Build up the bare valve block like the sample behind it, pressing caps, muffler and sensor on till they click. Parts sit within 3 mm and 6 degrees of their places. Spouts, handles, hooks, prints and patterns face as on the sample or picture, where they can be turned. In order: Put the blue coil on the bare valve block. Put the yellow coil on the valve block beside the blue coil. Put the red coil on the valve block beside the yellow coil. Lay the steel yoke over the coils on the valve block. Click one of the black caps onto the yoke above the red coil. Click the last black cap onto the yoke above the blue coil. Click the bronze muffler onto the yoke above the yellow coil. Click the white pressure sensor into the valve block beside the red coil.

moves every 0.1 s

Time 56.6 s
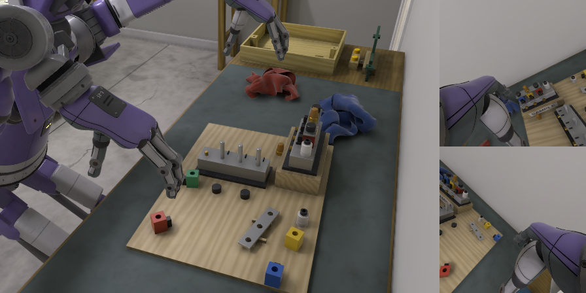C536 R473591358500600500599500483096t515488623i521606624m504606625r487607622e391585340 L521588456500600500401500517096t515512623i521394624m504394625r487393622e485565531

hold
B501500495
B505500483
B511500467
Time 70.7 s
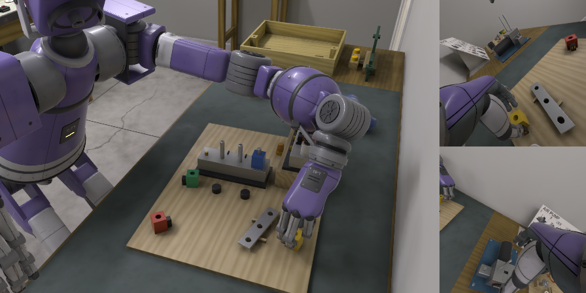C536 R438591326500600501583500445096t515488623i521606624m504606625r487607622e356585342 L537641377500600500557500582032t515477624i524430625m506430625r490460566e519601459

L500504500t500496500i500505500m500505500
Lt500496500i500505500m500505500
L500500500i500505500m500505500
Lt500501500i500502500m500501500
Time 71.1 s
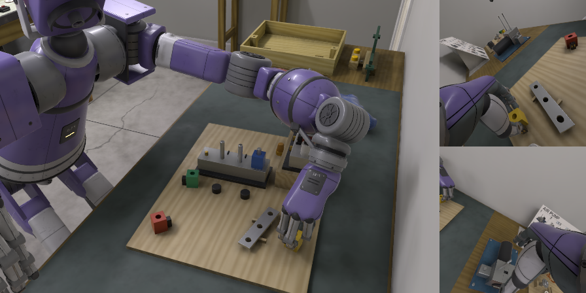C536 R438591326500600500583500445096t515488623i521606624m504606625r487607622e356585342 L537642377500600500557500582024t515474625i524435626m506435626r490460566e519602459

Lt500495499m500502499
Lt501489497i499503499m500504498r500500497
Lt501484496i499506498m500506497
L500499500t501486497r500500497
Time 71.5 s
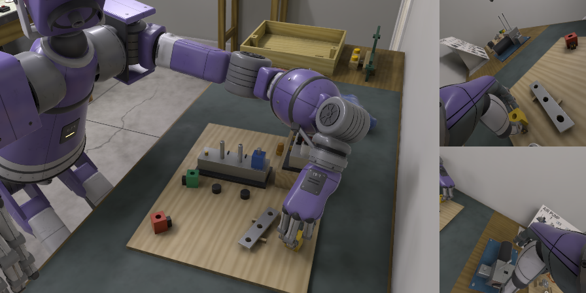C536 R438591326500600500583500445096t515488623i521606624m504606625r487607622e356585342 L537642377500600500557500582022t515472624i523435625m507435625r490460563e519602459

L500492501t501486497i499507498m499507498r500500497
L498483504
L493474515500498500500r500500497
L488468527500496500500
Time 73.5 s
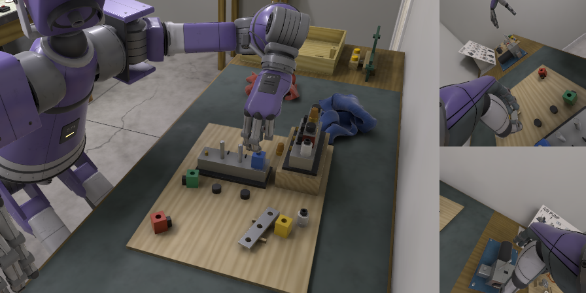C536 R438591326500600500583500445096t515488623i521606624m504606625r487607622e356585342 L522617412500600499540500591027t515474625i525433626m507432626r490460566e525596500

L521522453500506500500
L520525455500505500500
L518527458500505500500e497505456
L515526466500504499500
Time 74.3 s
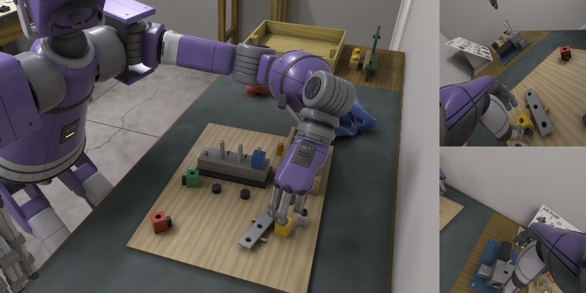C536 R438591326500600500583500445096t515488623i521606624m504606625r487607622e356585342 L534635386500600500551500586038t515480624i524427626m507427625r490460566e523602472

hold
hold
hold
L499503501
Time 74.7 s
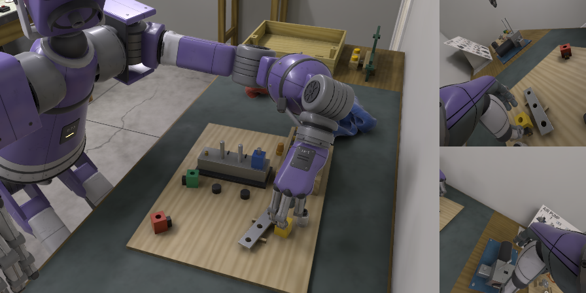C536 R438591326500600500583500445096t515488623i521606624m504606625r487607622e356585342 L534636385500600500551500586038t515480624i524427626m507427625r490460566e523602472

L498506501500501500500
L498510501
L499512500t500498501i500504500m500502501
L500511500t500496501i500506500m500504501
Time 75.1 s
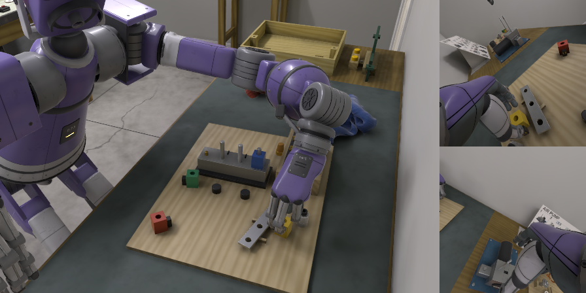C536 R438591326500600500583500445096t515488623i521606624m504606625r487607622e356585342 L533641386500600500551500586035t515479624i524429626m506428626r490460566e523604472

L500507500t500495500i500506500m500505500
L500504500t500494500i500506500m500506500
Lt500495500i500506500m500506500
Lt499496500i500506500m500506500
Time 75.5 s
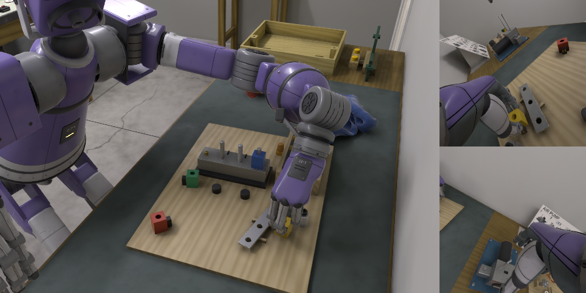C536 R438591326500600500583500445096t515488623i521606624m504606625r487607622e356585342 L533642386500600500551500586024t515474625i524436626m507435626r490460566e523606472

Lt500501499i500501499m500506499
Lt501493498i499503498m500503498
Lt502486497i499505498m500503498r500500497
Lt501482495i499507498m499505497
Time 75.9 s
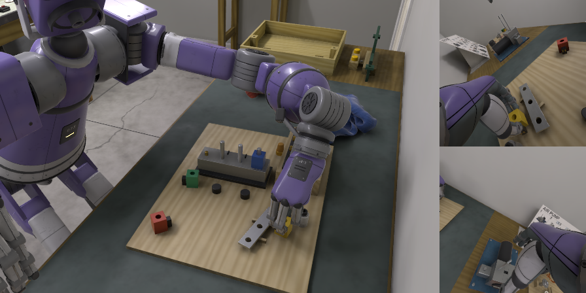C536 R438591326500600500583500445096t515488623i521606624m504606625r487607622e356585342 L533642386500600500551500586022t516473624i524436625m507436625r490460564e523606472

L500499500t501484496i499508498r500500497
L499493501r500500497
L498485504m500507498
L494477513500498500500r500500497
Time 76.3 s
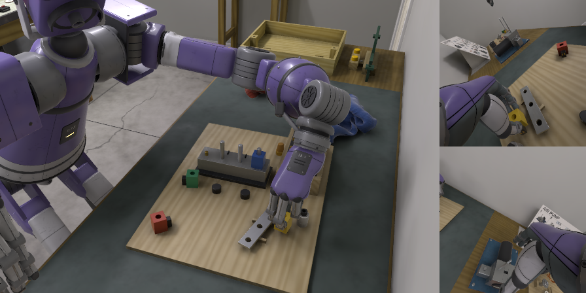C536 R438591325500600501583500445096t515488623i521606624m504606625r487607622e356585342 L532638387500600500551500586021t515472624i524436625m506436625r490460561e523604473

L490472524501496500500e506486528
L486470533500495500500r500499497
L484472539500495501500
L482474541500495501500
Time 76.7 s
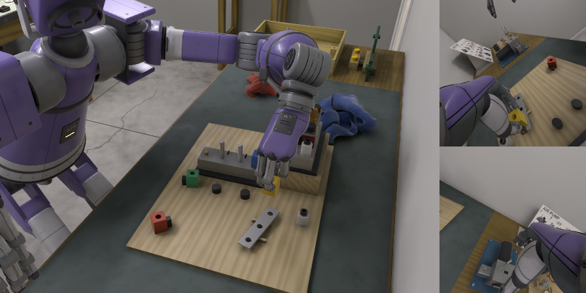C536 R438591326500600501583500445096t515488623i521606624m504606625r487607622e356585342 L527626401500600500545500589021t515472624i524437625m506436626r490459558e526600488

L482475541501494501500r500499498
L482476542501494501500
L482477543500494501500
L482482540500495500500
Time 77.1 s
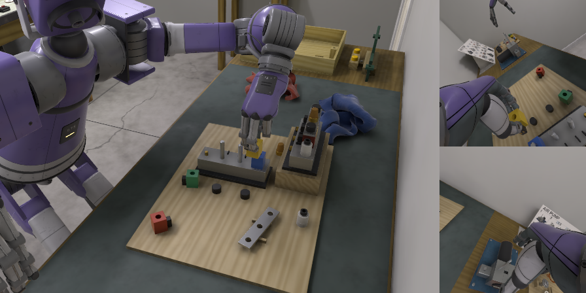C536 R438591326500600501583500445096t515488623i521606624m504606625r487607622e356585342 L519617419500600500537500593021t515472624i524437625m506436626r490458556e524597506

L484488536501495500500e490492536
L488499528501496501500e490496530
L492508519e491500524
L495512510500499501500e494504515
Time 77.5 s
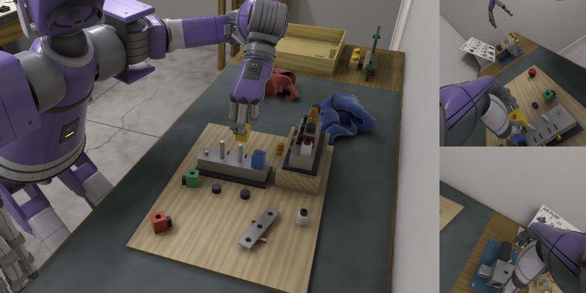C536 R438591326500600501583500445096t515488623i521606624m504606625r487607622e356585342 L514617429500600500532500595021t515472624i524437625m506436626r490458556e520595519

L498510503
L500506500
hold
hold
hold
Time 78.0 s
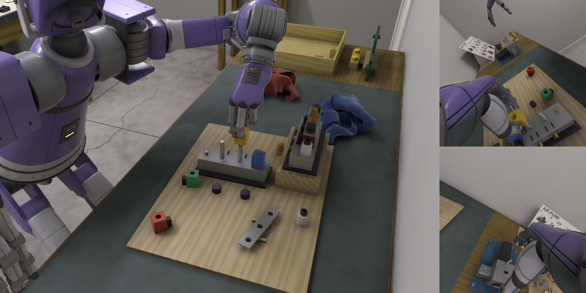C536 R438591326500600500583500445096t515488623i521606624m504606625r487607622e356585342 L514619430500600500532500595021t515472624i524437625m506436626r490458556e520596521

L499501500500498499500
L498503499499496499500
L499505500
L500507500
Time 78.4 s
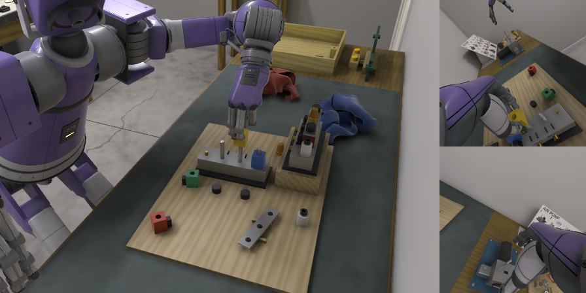C536 R438591326500600500583500445096t515488623i521606624m504606625r487607622e356585342 L514620430501600499529500596021t515472624i524437625m506436626r490458556e519597522

L500509500
L500512500
L500515500
L500517500
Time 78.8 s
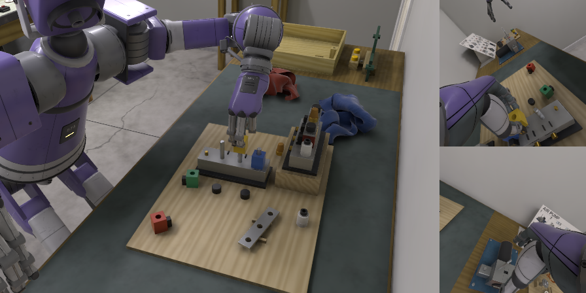C536 R438591326500600500583500445096t515488623i521606624m504606625r487607622e356585342 L514625430501600499529501596021t515472624i524437625m506436626r490458556e518598523

L500517500
L500514500
L500510500
L500507500
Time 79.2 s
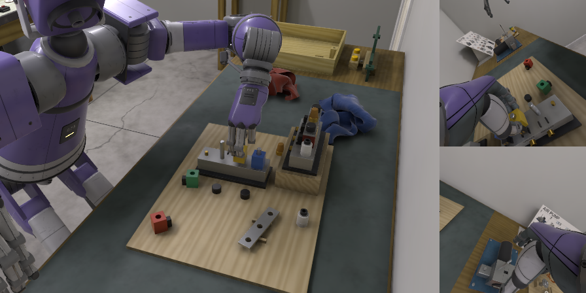C536 R438591326500600500583500445096t515488623i521606624m504606625r487607622e356585342 L514631430500600499529500596021t515472624i524437625m506436626r490458556e518601524

hold
hold
hold
L500501500t501493498i499504499m500504498r500499500
Lt499500500i500501500m500501500r500500501
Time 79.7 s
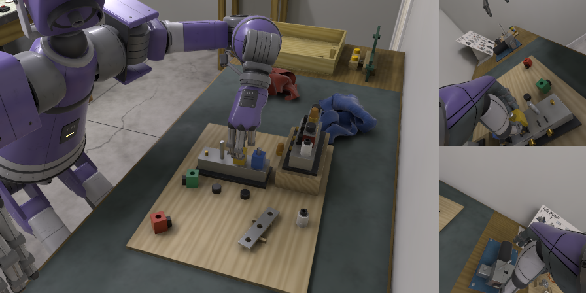C536 R438591326500600500583500445096t515488623i521606624m504606625r487607622e356585342 L514633430501600499529500596022t515473624i524436625m506436626r490458556e518601524

Lt500501500i500499500m500499500r500501500
Lt500501500i500498500m500498500
Lt500501500i500497500m500497500r500500499
L500499500t500499500i500500499m500499500
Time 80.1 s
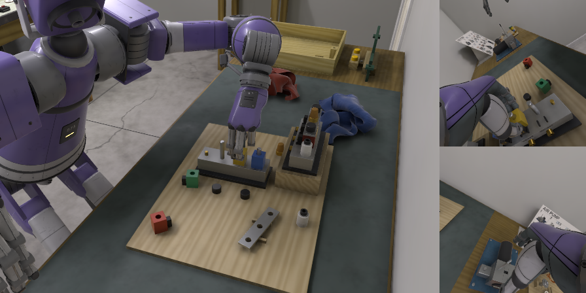C536 R438591326500600500583500445096t515488623i521606624m504606625r487607622e356585342 L514633430501600499529500596027t515475624i524434626m507433626r490458556e518601524

L500492500t500505500i500494500m500494500r500500502
L499483499i500493500m500494500r500501505
L492477492500505500500t500504500r500501507
L483476483501510500500r500501506
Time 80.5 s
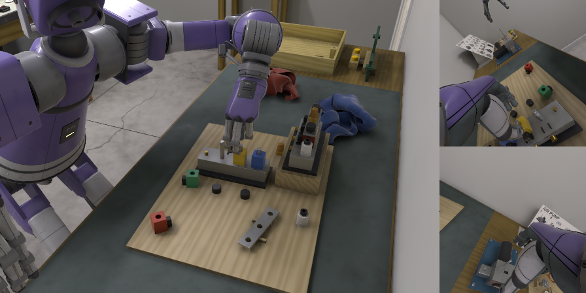C536 R438591326500600500583500445096t515488623i521606624m504606625r487607622e356585342 L512625428501600499533500594037t515479624i524428625m507427626r490459562e519600521

L475485474501515500500r500501505e514494466
L470496469500518500500
L469504468500520500500r500500502
L469506468500520501500
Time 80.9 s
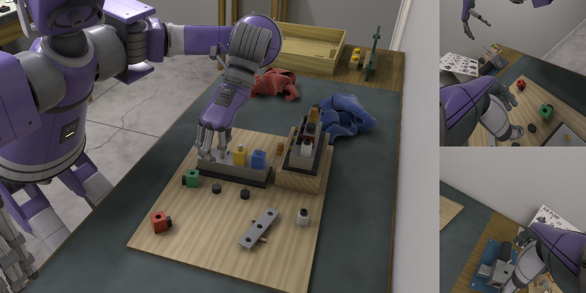C536 R438591326500600500583500445096t515488623i521606624m504606625r487607622e356585342 L499624415501600500557500582038t515480624i524427625m507427626r490460566e524599505

L468507467500520501500
L468508467500520500500
L468508468500519500500e499504451
L468508468500519500500e496503451
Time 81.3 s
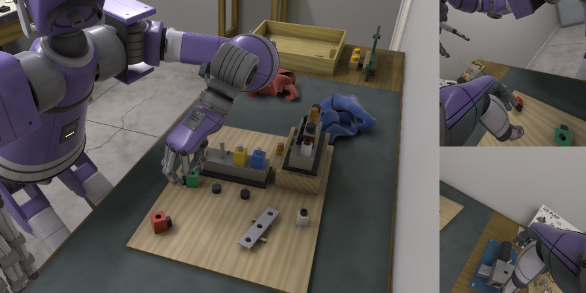C536 R438591326500600500583500445096t515488623i521606624m504606625r487607622e356585342 L485627401500600501578500562038t515480624i524427625m507427626r490460566e525602483

L470509470499519500500e493503454
L473510473499517500500e491504459
L478513478500513500500e491506468
L483515483500510500500
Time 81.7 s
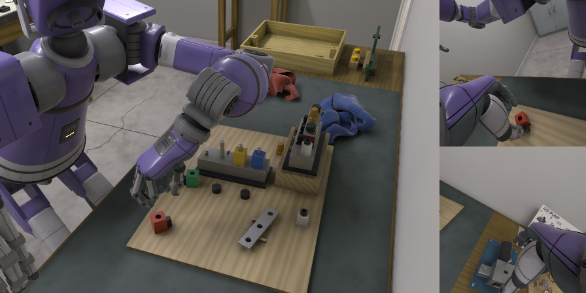C536 R438591325500600500583500445096t515488623i521606624m504606625r487607622e356585342 L474632391500600501590499543038t515480624i524427625m507427626r490460566e521603466

L490515490500506500500
L496512496
L500507499
hold
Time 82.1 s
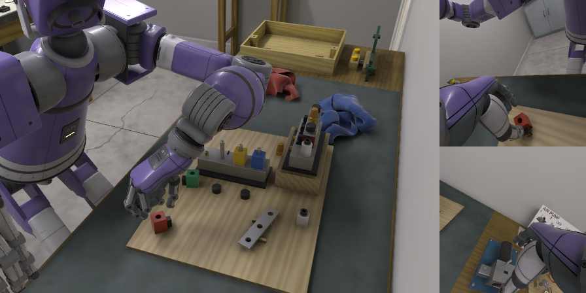C536 R438591326500600500583500445096t515488623i521606624m504606625r487607622e356585342 L473636389500600500592500540038t515480624i524427625m507427626r490460566e520606462

hold
hold
L500503500
L500507500
L500511500
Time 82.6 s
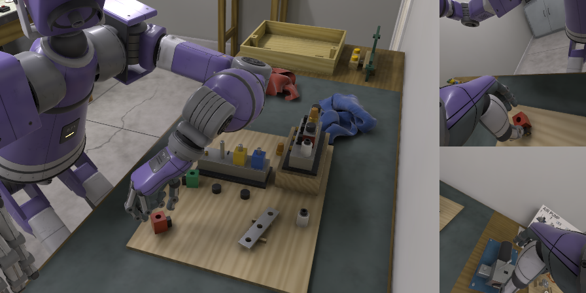C536 R438591326500600500583500445096t515488623i521606624m504606625r487607622e356585342 L473638389500600501592500540038t515480624i524427625m507427626r490460566e520607462

L500512500t500497500i500503500m500504500
L500510500t500495500i500505500m500506500
L500507500t500495500i500505500m500506500
L500504500t500495500i500505500m500506500
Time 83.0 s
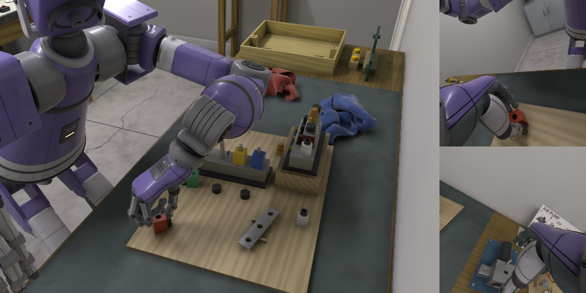C536 R438591326500600500583500445096t515488623i521606624m504606625r487607622e356585342 L473642389500600500592500540027t515475624i524432625m507433626r490460566e519609463

L500501500500499500500t500496500i500505500m500506500
L500500500t500496500i500505500m500506499
Lt500501500i500505500m500501499
Lt500495499i500501500m500503499
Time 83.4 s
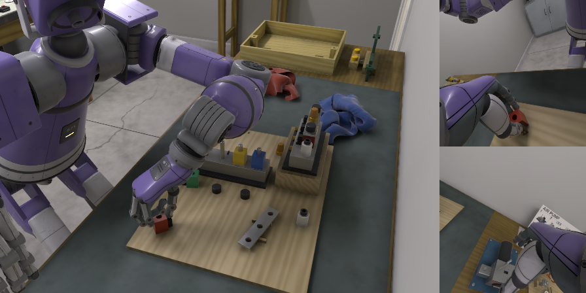C536 R438591326500600500583500445096t515488623i521606624m504606625r487607622e356585342 L473642389500600500591500541024t515475625i524437626m507436626r490460566e519610463

Lt501488497i499502499m499505498r500500498
Lt502483495i499505498m499508497r500500497
L500499500i499506498r500500497
L500493501t501485496i499507498m500509497r500500497
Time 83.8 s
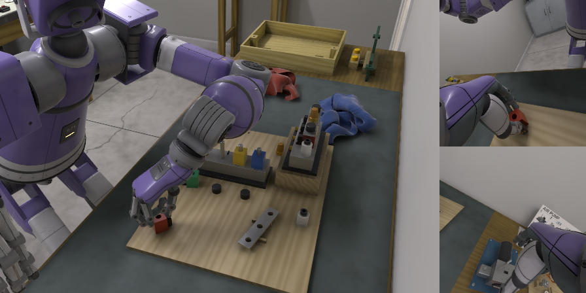C536 R438591326500600500583500445096t515488623i521606624m504606625r487607622e356585342 L473642389500600501591500541021t515472624i524436626m506436626r490460563e519610463

L502485504500498500500i499508498r500500497
L509478513500493500500r500500497
L516474523500488500500e512485532
L522475530500484500500r500499497e513484543
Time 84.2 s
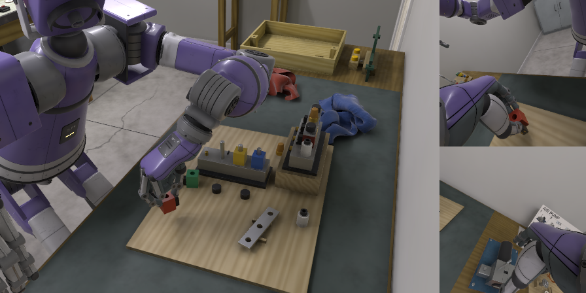C536 R438591326500600501583500445096t515488623i521606624m504606625r487607622e356585342 L477632395500600500586500552021t515473624i524436626m507437626r490460559e522605470

L523478532500483501500
L524481534500482501500
L523483534500482500500i499507498r500499498
L523483534501482500500
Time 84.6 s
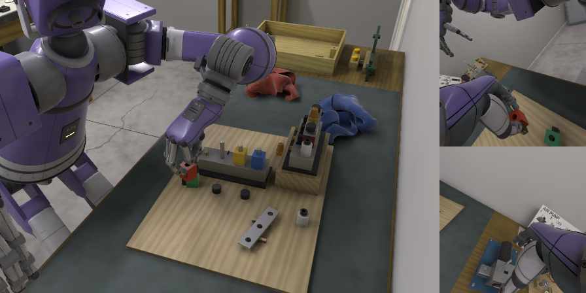C536 R438591326500600501583500445096t515488623i521606624m504606625r487607622e356585342 L486625408500600500571500570021t515473624i524436626m507437626r490459557e526601489

L524482534501482500500
L523483533500483500500e494488547
L523484533500483500500e491489545
L522488532501483500500e489492540
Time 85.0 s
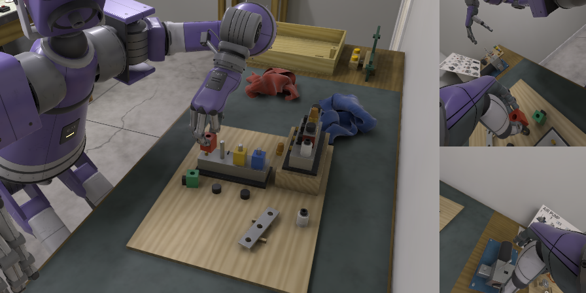C536 R438591326500600501583500445096t515488623i521606624m504606625r487607622e356585342 L498617424500600500548500588021t515473624i524436626m507437626r490458556e523596510

L519492527501486500500e488492535
L516498522501488500500e489497529
L512503517500491500500e490500523
L507507510500495500500
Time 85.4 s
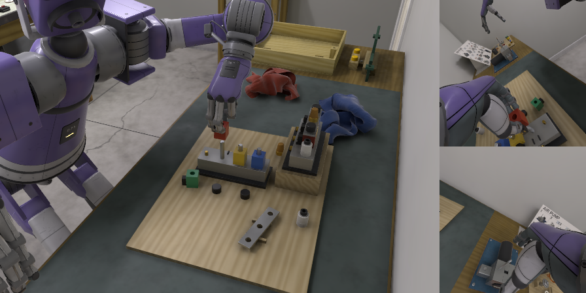C536 R438592326500600501583500445096t515488623i521606624m504606625r487607622e356585342 L504617433500600500533500594021t515473624i524436626m507437626r490458556e519595523

L503507504
L501506500
hold
hold
hold
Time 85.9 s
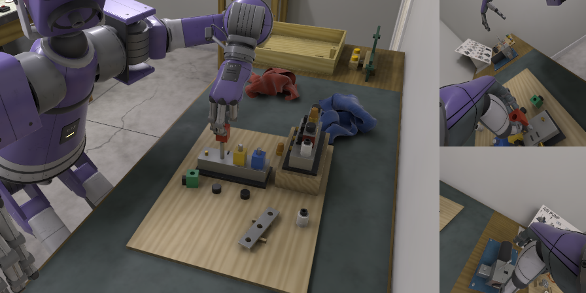C536 R438591326500600500583500445096t515488623i521606624m504606625r487607622e356585342 L504619433500600500532500595021t515473624i524436626m507437626r490458556e518596524

L498501500500500499500
L498503499499501498500
L499505499
L500506500
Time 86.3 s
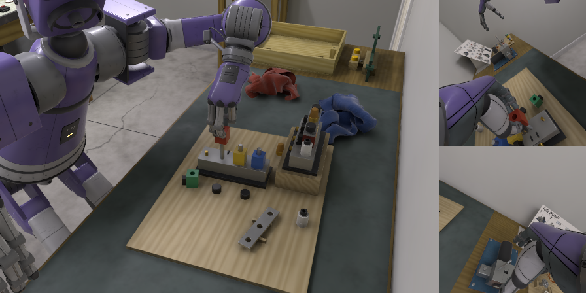C536 R438591326500600500583500445096t515488623i521606624m504606625r487607622e356585342 L504621433501600499533500594021t515473624i524436626m507437626r490458556e518596525

L500509500
L499512500
L499515500
L500518500
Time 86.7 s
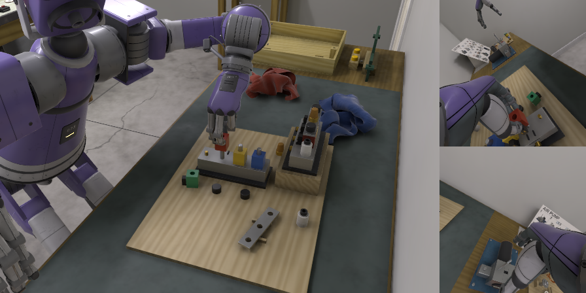C536 R438591326500600500583500445096t515488623i521606624m504606625r487607622e356585342 L504626433501600499533500594021t515473624i524436626m507437626r490458556e517598526

L500517500
L500514500
L500510500
L500507500
